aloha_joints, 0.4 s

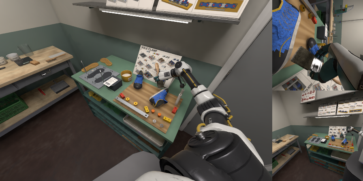R joints 21 56 73 90 -63 -104, 533 -545 138, 62 -22 -76, 34 94 1, 45, tips 16 16 125, 24 75 125, 6 76 125, -10 43 56, -22 42 51. Torso joints 415. Base. Head -30 45. Camera 64 -48 670, 61 -35 -71, -50 -87 0
[0.371, 0.975, 1.283, 1.566, -1.093, -1.811, 0.47, 0.016, 0.016, 0.125, 0.024, 0.075, 0.125, 0.006, 0.076, 0.125, -0.010, 0.043, 0.056, -0.022, 0.042, 0.051, 0.415, 0.000, 0.000, 0.000, -0.524, 0.785]

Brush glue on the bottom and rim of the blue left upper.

[0.295, 0.848, 1.435, 1.392, -1.017, -1.682, 0.31, 0.018, 0.047, 0.116, 0.022, 0.059, 0.122, 0.006, 0.062, 0.121, -0.010, 0.043, 0.056, -0.021, 0.042, 0.051, 0.415, 0.000, 0.000, 0.000, -0.522, 0.784]
